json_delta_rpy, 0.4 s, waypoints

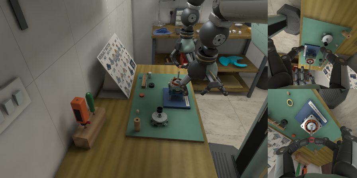R 430 2 1057, 5 8 -100, -81 58 0, 12, tips 0 -18 129, 23 83 143, 0 12 131, -23 82 143. L 383 234 1079, 3 -17 -99, 98 21 0, 45, tips 0 32 145, 23 -102 129, 0 -30 146, -23 -102 129. Base. Camera 489 771 1459, 19 -79 -58, -98 -20 -4

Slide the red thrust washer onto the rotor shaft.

{"right": {"position": {"x": 0.4, "y": -0.2, "z": -15.4}, "rotation": {"roll": -0.5, "pitch": 0.3, "yaw": 0.0}, "grip": 0.00, "thumb": {"thumb_x": 0.0, "thumb_y": 4.0, "thumb_z": -2.1}, "index": {"index_x": 0.0, "index_y": -0.1, "index_z": 0.1}, "middle": {"middle_x": 0.0, "middle_y": -5.9, "middle_z": -2.9}, "ring": {"ring_x": 0.0, "ring_y": -0.4, "ring_z": 0.2}}, "left": {"position": {"x": -0.2, "y": 0.2, "z": 0.1}, "thumb": {"thumb_x": 0.0, "thumb_y": 0.9, "thumb_z": -0.1}, "index": {"index_x": 0.0, "index_y": 0.1, "index_z": 0.1}, "middle": {"middle_x": 0.0, "middle_y": -0.1, "middle_z": -0.1}, "ring": {"ring_x": 0.0, "ring_y": 0.1, "ring_z": 0.1}}, "base": {"forward": -0.1, "left": 0.0, "turn_left": 0.0}}
